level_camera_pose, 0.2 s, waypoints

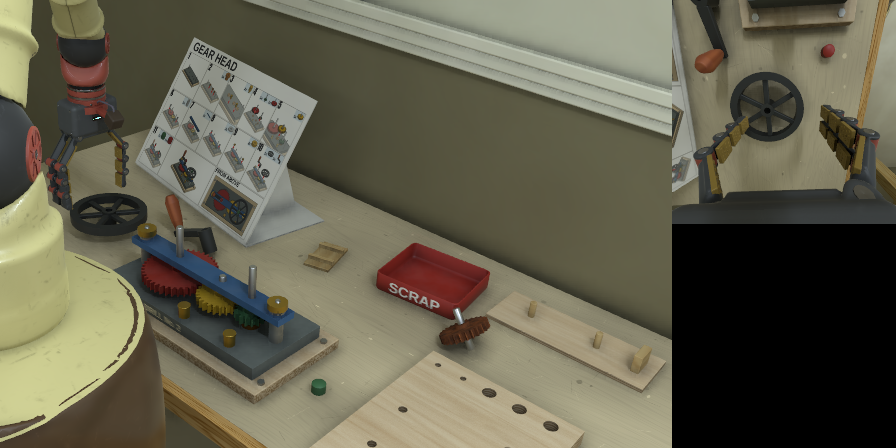R -385 730 1376, 0 100 -1, -64 -1 -77, 112. Base. Camera 823, 4 48 87, 100 -8 0
R404683594500600499436499423112 B500500500

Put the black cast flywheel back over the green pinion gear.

R404684594500600500436499423112
